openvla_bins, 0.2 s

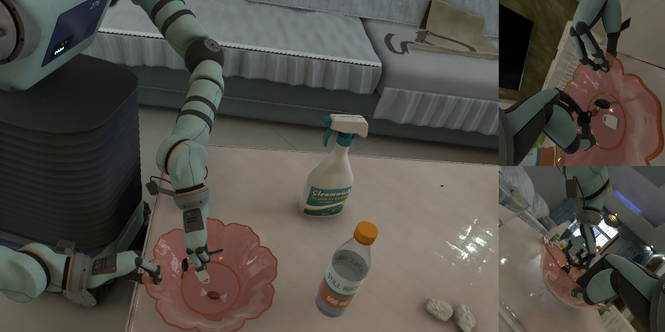R -178 206 681, 54 55 64, 82 -51 -26, 0, tips 12 32 104, 16 42 105, 4 43 104. L -87 179 718, 20 71 68, -12 -67 74, 10, tips 14 -23 90, 15 -54 91, 5 -38 53. Camera 1127, 11 -75 -65

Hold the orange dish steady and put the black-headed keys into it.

128 128 128 128 128 128 0 128 128 128 128 128 128 128 128 128 143 139 144 128 128 129 0 128 128 128 128 128 128 128 128 128
